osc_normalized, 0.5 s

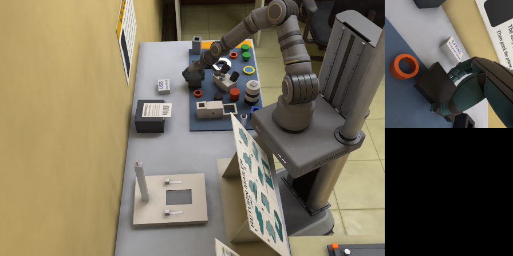R 234 -453 42, -10 -19 -98, 89 -46 0, 53, tips 13 7 105, 17 72 105, 3 72 105. Base. Camera 792 702 1225, -27 -59 -76, -89 45 -3

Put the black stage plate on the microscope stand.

[0.470, 0.421, 0.286, 0.003, -0.008, 0.448, 0.06, 0.000, 0.000, 0.000, 0.000, 0.000, 0.000, 0.000, 0.000, 0.000, 0.000, 0.000, 0.000]
